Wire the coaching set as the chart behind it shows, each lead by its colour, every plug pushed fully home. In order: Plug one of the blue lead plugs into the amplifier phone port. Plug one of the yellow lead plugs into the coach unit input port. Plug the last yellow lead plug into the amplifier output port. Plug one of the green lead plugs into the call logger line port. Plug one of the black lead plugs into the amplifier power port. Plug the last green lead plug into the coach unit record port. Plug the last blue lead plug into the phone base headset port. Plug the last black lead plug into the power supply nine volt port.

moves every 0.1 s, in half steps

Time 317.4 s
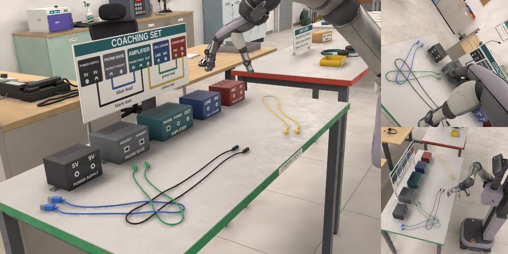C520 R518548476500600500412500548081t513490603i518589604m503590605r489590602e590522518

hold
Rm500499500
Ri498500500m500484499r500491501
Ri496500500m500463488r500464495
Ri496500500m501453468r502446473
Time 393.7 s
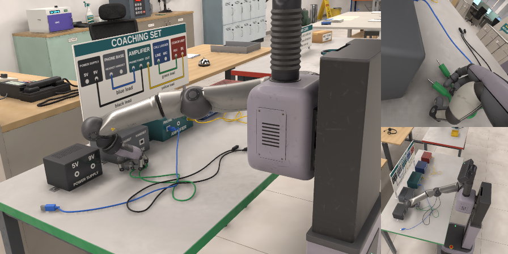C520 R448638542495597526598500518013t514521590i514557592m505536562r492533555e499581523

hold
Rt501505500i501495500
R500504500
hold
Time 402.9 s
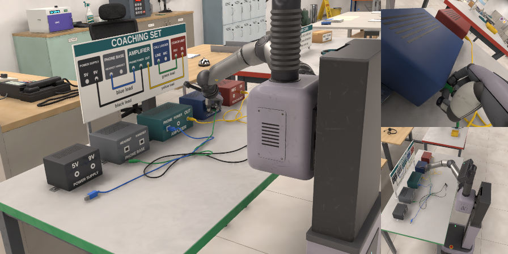C520 R513631652480597515562500579000t514537585i515545594m504531554r492534552e560557581

R507496504t499500500i500499500m500500501
Rt500499500i500501500
R507498504t500498500i500502499
Rt501497500i500503499
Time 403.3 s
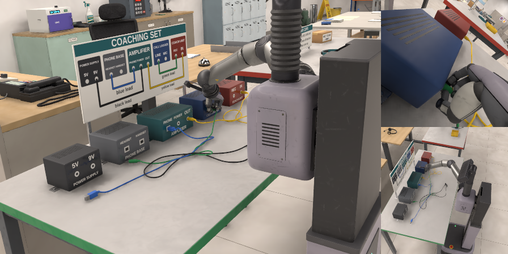C520 R513631653480597516562500579000t513534585i515547595m504531555r492534552e560557581

Rt500492502i499509498m501502502r500500501
Rt501487504i499511496m501504505r500500502
R501498499t501486505i499508497r500500503
Rt501493503i500502498m500504506
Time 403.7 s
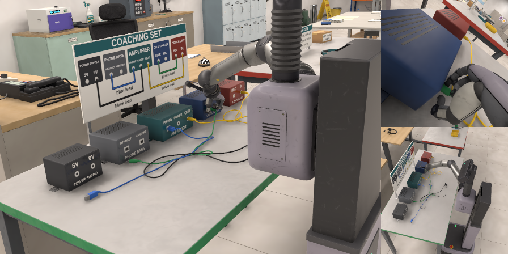C520 R514630653479596516562500578011t513522589i514557592m505534558r492534553e560557581

R500496497t501500501i500501500m500503505r500500502
R500492497i500499500m501503505
R509482495t500502500
R520468486
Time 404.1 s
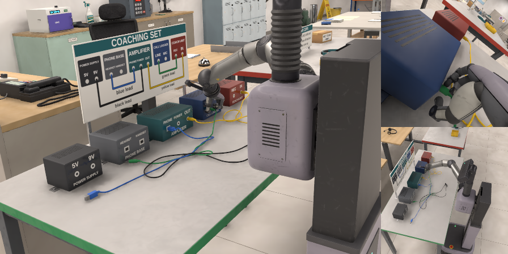C520 R514630653480597516562500578013t514521590i514557592m506537563r492534555e561557581

R536456468500506500500
R552452445500514500500m499499499
R561460416500530500500
R563474390500550500500
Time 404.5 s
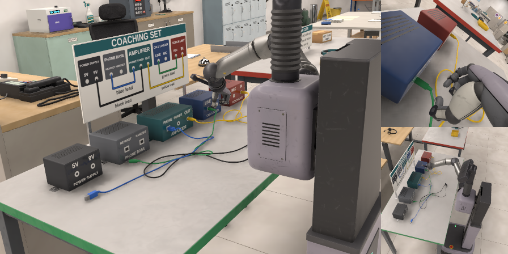C520 R521623646480596518568500574013t514522590i514557591m505537563r492534555e571551580

R561488367499570499500
R558500350499584499500m500500499e524488493
R557508343499594499500
R556510339500598497500
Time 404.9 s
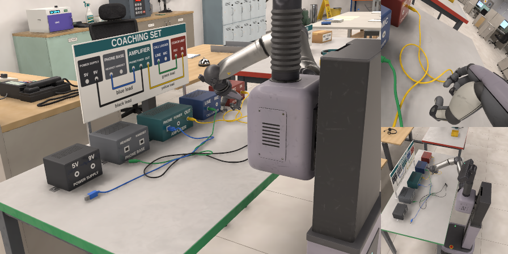C520 R531622624489596524592501539012t514522590i514557591m505537562r492534555e577548578

R556510339500600497500
R554510337500600497500
R554512343499596499500e517500498
R551510351497592497500e520494495
